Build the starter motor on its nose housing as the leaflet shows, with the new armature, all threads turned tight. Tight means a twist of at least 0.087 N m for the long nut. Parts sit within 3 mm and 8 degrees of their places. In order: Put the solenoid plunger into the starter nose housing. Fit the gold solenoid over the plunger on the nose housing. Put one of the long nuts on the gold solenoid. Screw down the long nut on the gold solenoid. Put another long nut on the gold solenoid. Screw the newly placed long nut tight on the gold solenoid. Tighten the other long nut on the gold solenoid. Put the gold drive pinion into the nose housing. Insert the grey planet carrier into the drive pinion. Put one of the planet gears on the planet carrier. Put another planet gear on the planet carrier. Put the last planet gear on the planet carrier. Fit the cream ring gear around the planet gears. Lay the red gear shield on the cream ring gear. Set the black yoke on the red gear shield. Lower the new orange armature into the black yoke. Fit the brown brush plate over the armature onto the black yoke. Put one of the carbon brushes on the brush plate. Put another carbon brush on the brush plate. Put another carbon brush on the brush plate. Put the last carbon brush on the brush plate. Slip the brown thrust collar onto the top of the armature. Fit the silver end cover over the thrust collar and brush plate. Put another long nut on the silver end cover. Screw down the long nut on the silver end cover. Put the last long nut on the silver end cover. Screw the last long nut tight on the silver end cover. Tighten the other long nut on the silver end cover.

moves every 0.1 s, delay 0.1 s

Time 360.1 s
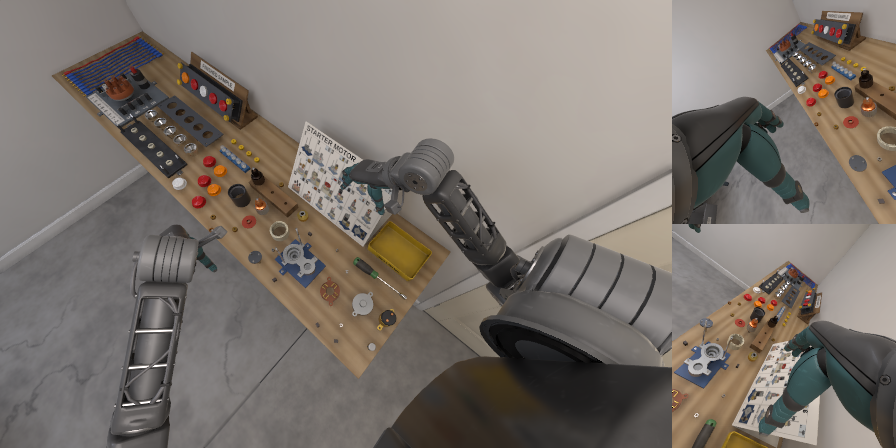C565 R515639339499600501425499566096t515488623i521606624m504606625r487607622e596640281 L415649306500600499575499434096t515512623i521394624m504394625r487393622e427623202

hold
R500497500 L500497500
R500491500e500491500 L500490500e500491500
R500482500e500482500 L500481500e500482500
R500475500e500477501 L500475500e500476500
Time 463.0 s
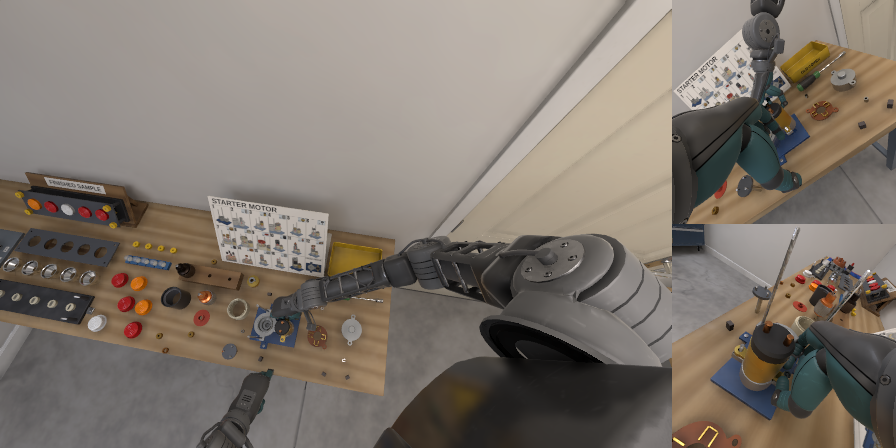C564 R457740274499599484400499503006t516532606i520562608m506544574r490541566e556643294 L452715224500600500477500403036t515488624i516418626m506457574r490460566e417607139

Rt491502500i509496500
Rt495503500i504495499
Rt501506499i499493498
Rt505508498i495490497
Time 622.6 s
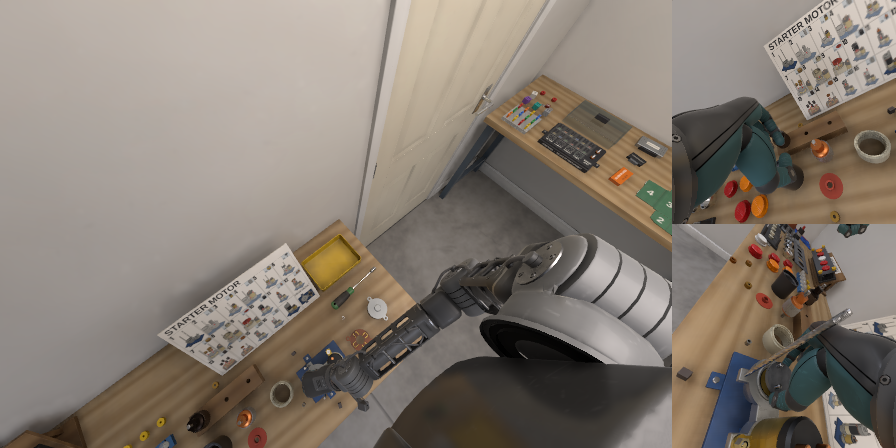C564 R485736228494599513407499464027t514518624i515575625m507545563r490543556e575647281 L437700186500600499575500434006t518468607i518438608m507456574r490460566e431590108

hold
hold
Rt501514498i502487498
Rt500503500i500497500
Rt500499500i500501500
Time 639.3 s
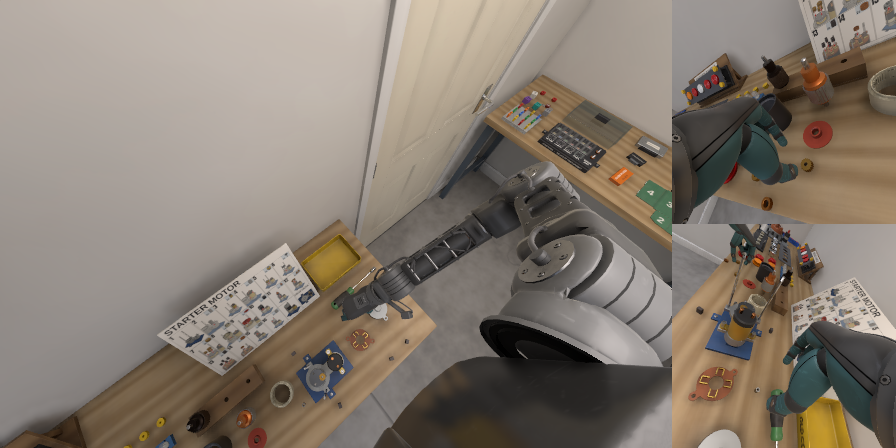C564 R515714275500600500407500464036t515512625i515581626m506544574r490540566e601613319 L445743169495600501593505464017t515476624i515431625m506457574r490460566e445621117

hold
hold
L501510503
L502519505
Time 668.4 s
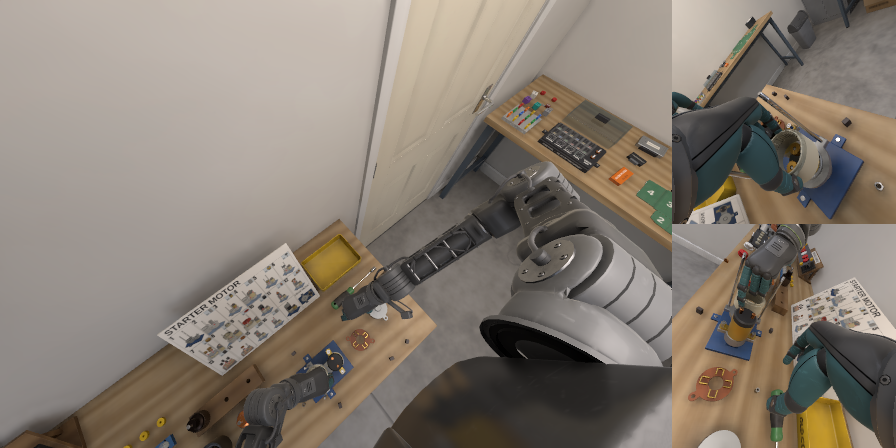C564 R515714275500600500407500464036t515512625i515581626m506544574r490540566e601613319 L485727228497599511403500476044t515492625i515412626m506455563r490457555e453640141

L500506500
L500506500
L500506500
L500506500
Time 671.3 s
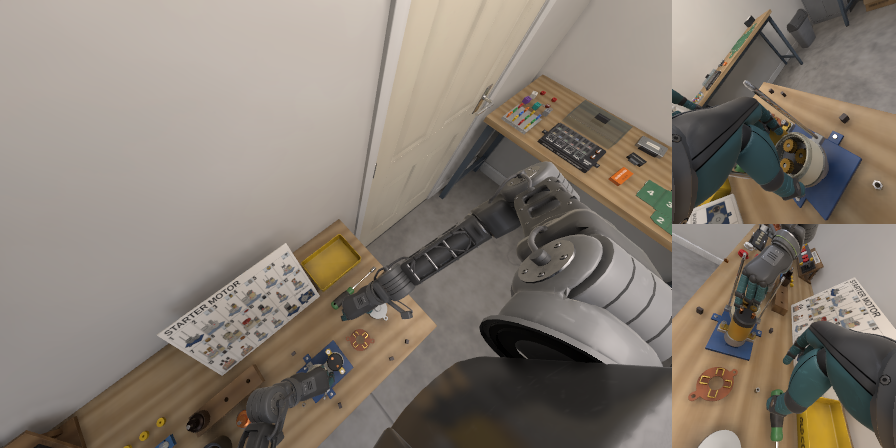C564 R515714275500600500407499464036t515512625i515581626m506544574r490540566e601613319 L485727228497599511403500476048t515496625i515410626m506457574r490460566e453640141

L500450499t500489500i500510500
L499448499500499500500t500490500i500511500
L494456494500497500500t500491500i500511500e485484483
L484471484500494499500t500492500i500506500
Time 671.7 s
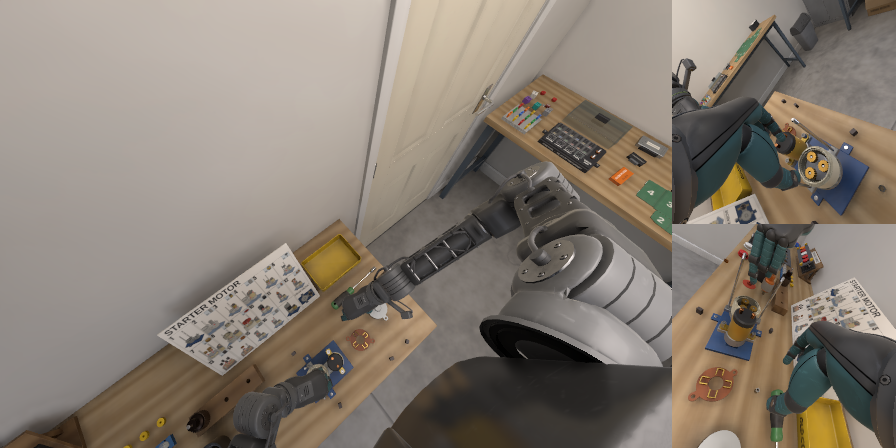C564 R515714275500600500407499464036t515512625i515581626m506544574r490540566e601613320 L484707227496599511403499474025t515482625i515426626m506456574r490460566e448635134

L474493475500492499500t500498500i500504500
L470515471500492500500t500501500i500503500
L469528471500492500500t501495499i501508499m500500499r500500499
L468531471500492500500t500498500i500500499m499500500r500500499
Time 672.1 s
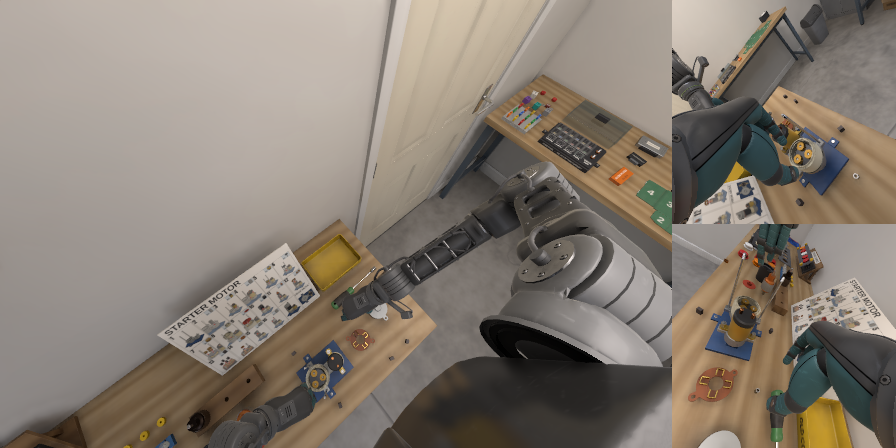C564 R515714275500600500407499464036t515512625i515581626m506544574r490540566e601613319 L473710216496599510407500463019t515478624i515431626m507457574r490460566e444626124

L468532471500492500500i500498500r500500501
L468532471501492500500r500500501
L469532471501492500500
L468531470500492500500m501500500
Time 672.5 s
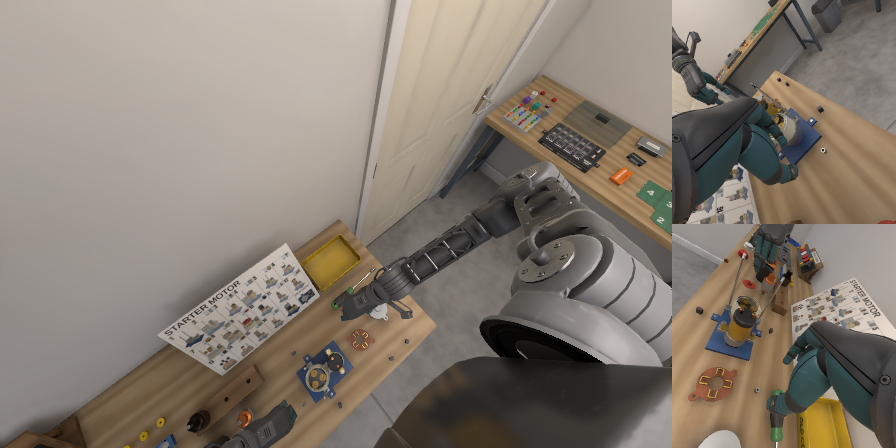C564 R515714275500600500407499464036t515512625i515581626m506544574r490540566e601613319 L459723203495599511412501452019t515477625i516429626m506456574r490460566e443621119

L469531471500492500500
L469531471500492501500
L471529473500492501500
L474526476500493500500
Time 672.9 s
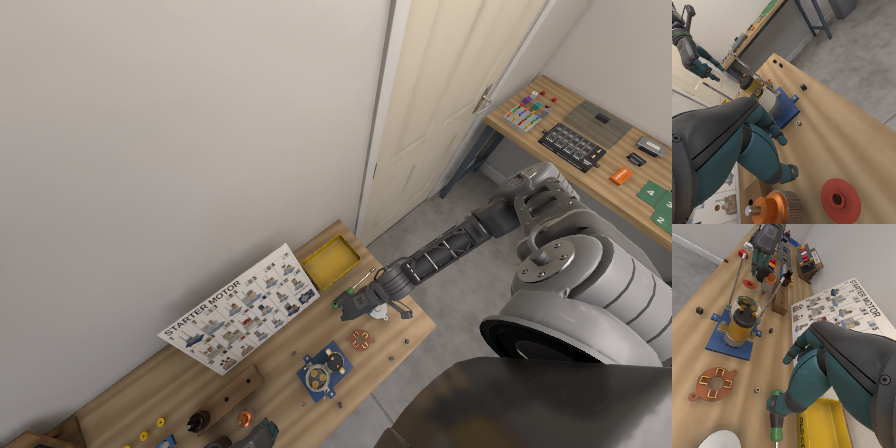C564 R515714275500600500407499464036t515512625i515581626m506544574r490540566e601613319 L446736191493599510418500442019t515477625i515429626m507456574r490460566e445622118

L479521480500495500500
L484516485500496500500
L489511490
hold
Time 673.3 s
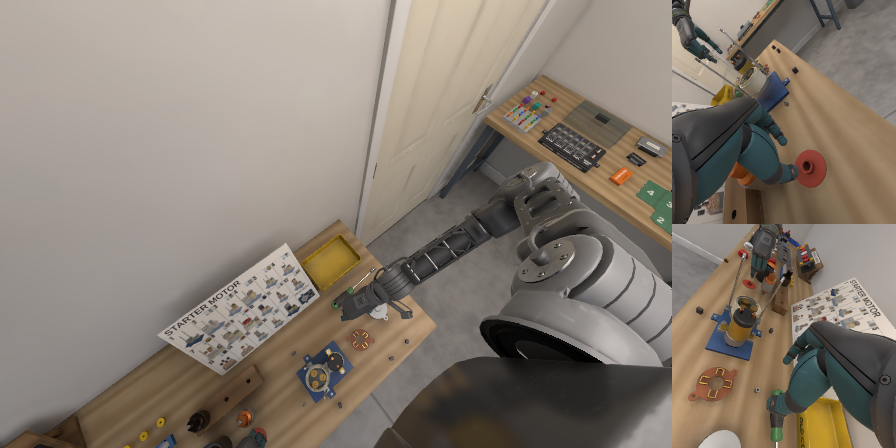C564 R515714275500600500407499464036t515512625i515581626m506544574r490540566e601613319 L439743184493599510422501438019t515477625i515429626m507456574r490460566e447625120

L499501500499499501500
hold
L500500499500500500500
L501500500
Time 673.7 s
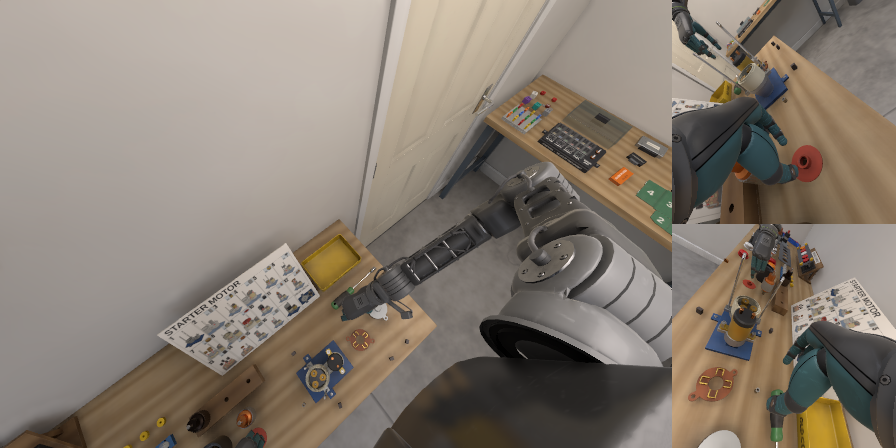C564 R515714275500600500407499464036t515512625i515581626m506544574r490540566e601613319 L439743184492599509422500437019t515477625i515429626m507456574r490460566e447625120

hold
L501505500
L500514500
L500521500
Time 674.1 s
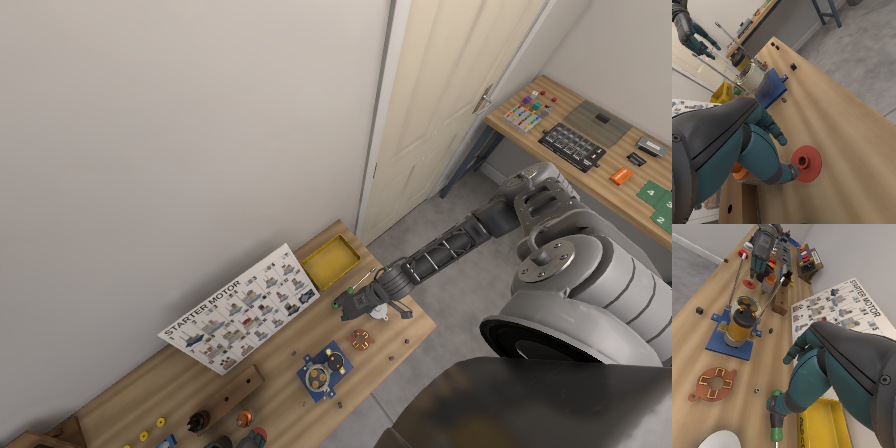C564 R515714275500600500407499464036t515512625i515581626m506544574r490540566e601613319 L439746184493599509422500437019t515477625i515429626m507456574r490460566e448627122

L500521501
L500517500
L500513500
L500509500
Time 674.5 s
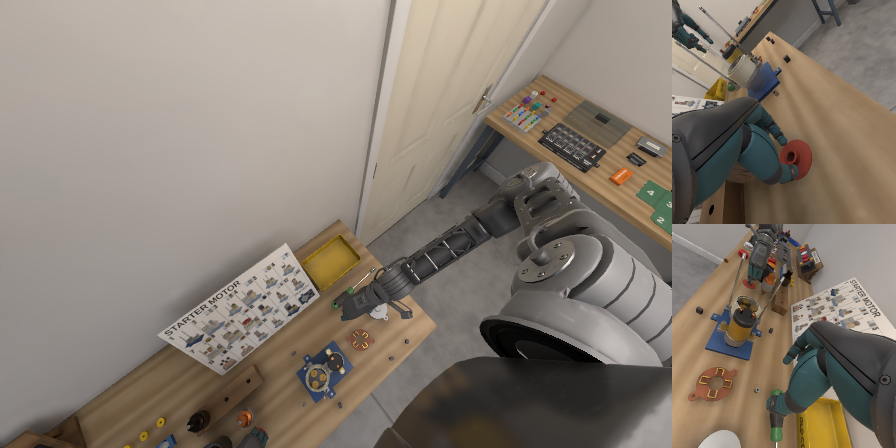C564 R515714275500600500407500464036t515512625i515581626m506544574r490540566e601613319 L439753184493599510422500437019t515477625i515429626m507456574r490460566e450632127

hold
hold
hold
Lt500495500i500505500
hold
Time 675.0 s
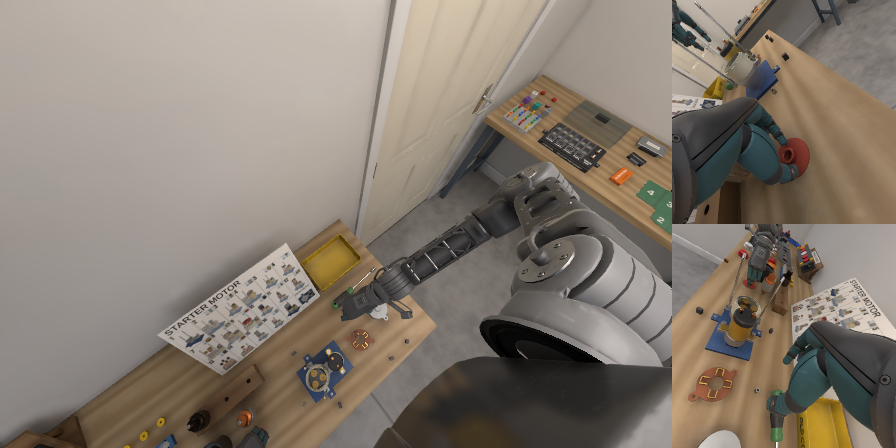C564 R515714275500600500407499464036t515512625i515581626m506544574r490540566e601613319 L439754184493599509422500437019t515477625i515430626m507456574r490460566e451632128

Lt500494500i500506500
Lt500494500i500506500
Lt500494500i500506500
Lt500494500i500507500
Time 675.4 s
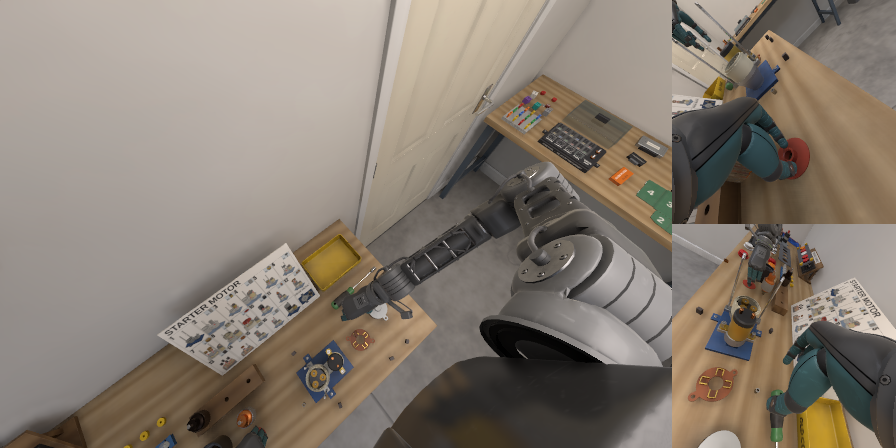C564 R514714275500600500407499464036t515512625i515581626m506544574r490540566e601613319 L439754184493599509422500437010t515472625i515435626m507456574r490460566e451632128

Lt500500499i501508499
Lt501496499i501505499
Lt501490497i501509497m500500498r500500498
Lt502483496i502512496m500500497r500500497
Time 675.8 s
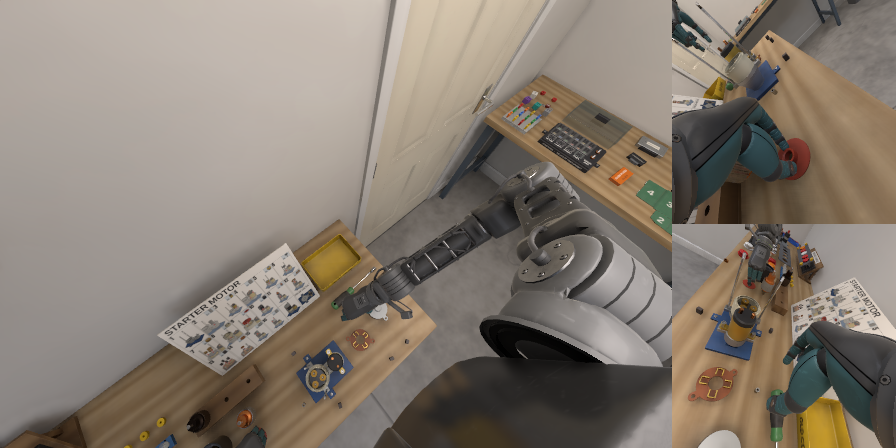C564 R514714275500600500407499464036t515512625i515581626m506544574r490540566e601613319 L439754184493599510422500437009t515471625i515438626m507456574r490460566e451632128

Li502513495m500500497r500500497
Lm500500497r500500497
Lm500500497r500500497
Lm500500497r500500497
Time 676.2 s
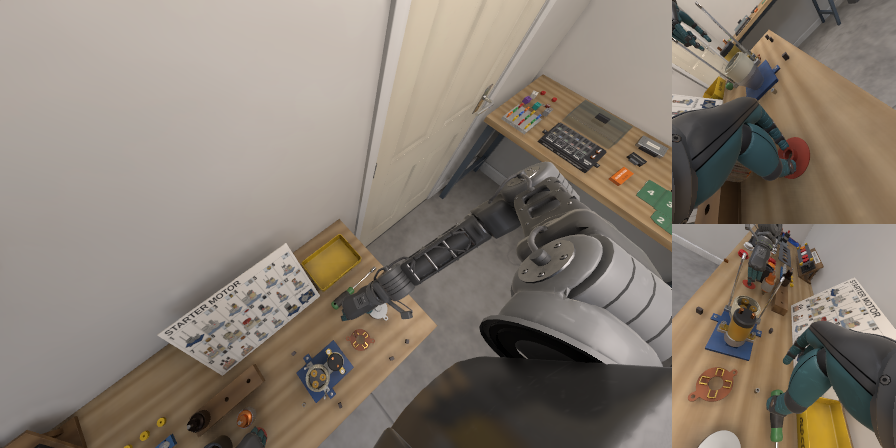C564 R514714275500600500407499464036t515512625i515581626m506544574r490540566e601613319 L439754184492599510422500437007t515470625i515438625m507456570r490460562e451632128

hold
L501495500m500500497r500499497
L503483501
L509472508m500500497r500499497
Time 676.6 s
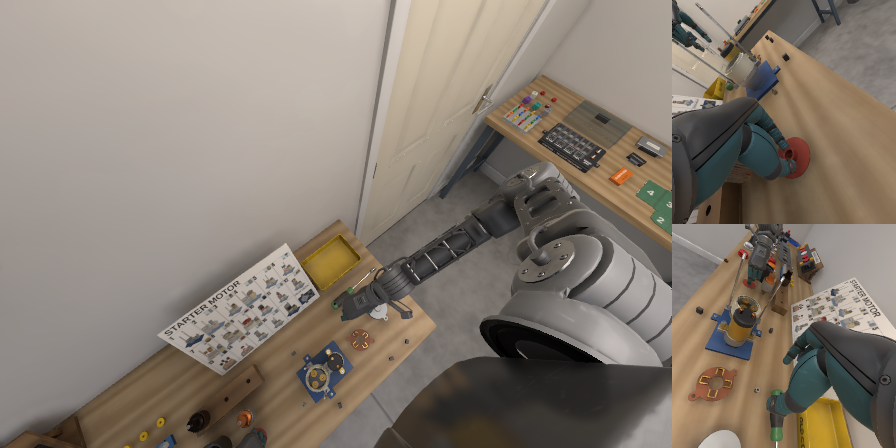C564 R515714275500600500407500464036t515512625i515581626m506544574r490540566e601613319 L439751185493599509422500437007t515470625i515438625m507456566r490459558e450630125

L518467517
L528468525m500499497r500499498
L532470529e496490492
L532472530499500499500e498495496
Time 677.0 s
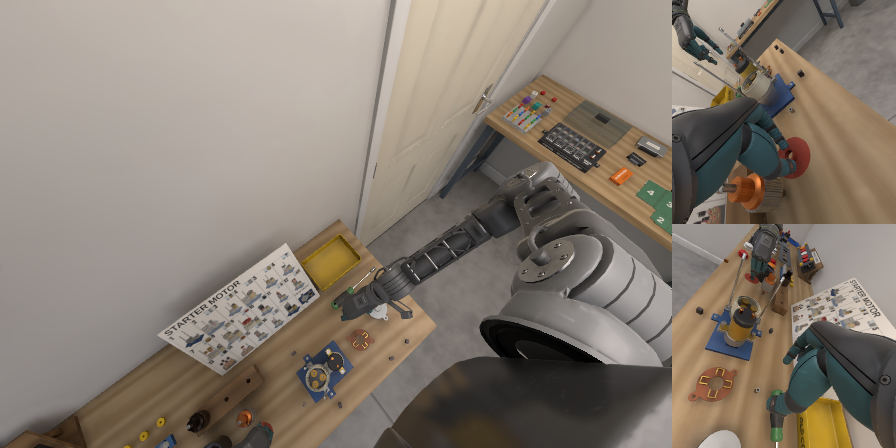C564 R515714275500600500407499464036t515512625i515581626m506544574r490540566e601613319 L449738194492599509422500437008t515470625i515438625m507455563r490458556e447624119

L533472531
L532472531
L533472530
L533472530
